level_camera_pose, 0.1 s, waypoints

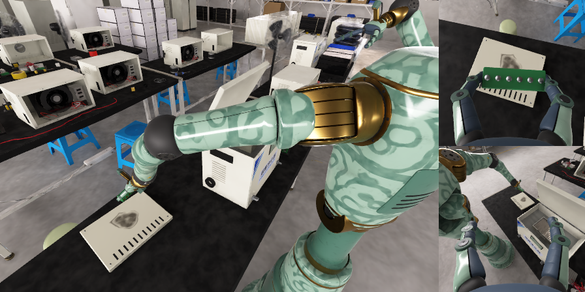R 380 128 665, -83 45 -34, -36 3 93, 83, tips 0 -50 96, 0 49 97. L -299 577 490, -56 78 27, 42 0 91, 66, tips 0 42 97, 0 -35 97. Camera 803, 2 61 79, 100 -3 0
R595532416417545466464503593083t500500500i500500500 L425644372444578527542500591066t500500500i500500500

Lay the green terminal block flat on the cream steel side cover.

R595537416 L425650372444578527542500591052t500477501i500534493
